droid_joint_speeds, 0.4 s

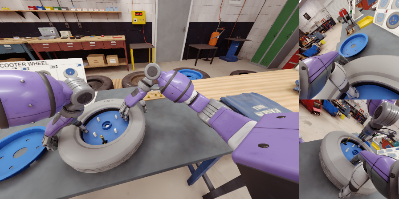R joints 77 44 -31 98 89 -91 -47, 504 -179 69, 0 0 -100, 11 99 0, 91, tips 15 -5 124, 21 99 125, 4 103 125, -12 99 122. L joints 135 12 -116 85 88 -101 153, 543 91 67, 0 -1 -100, -11 -99 1, 87, tips 15 4 124, 21 -99 126, 4 -98 126, -13 -99 122. Torso joints 343. Base. Head -34 38. Camera 181 -48 434, 65 -43 -62, -55 -83 0

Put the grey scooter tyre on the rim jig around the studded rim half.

[0.22, 0.00, 0.04, 0.04, 0.11, -0.18, 0.18, 0.07, 0.000, 0.000, 0.000, 0.000, 0.000, 0.000, 0.000, 0.000, 0.000, 0.000, 0.000, 0.000, 0.17, 0.04, 0.13, 0.02, 0.10, -0.17, -0.09, 0.10, 0.000, 0.000, 0.000, 0.000, 0.000, 0.000, 0.000, 0.000, 0.000, 0.000, 0.000, 0.000, 0.000, 0.000, 0.000, 0.000, 0.00, 0.00]
